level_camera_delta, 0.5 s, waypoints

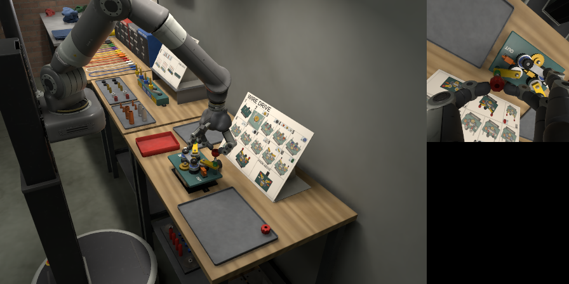R 13 693 1077, -1 100 1, -84 -2 55, 23, tips 0 -26 158, 30 98 175, 0 21 160, -30 95 176. Base. Camera 863, 0 52 85, 100 -1 0

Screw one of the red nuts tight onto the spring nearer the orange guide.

R499514500500500500485t500509496i500497501m500486494r500500500 B500500500
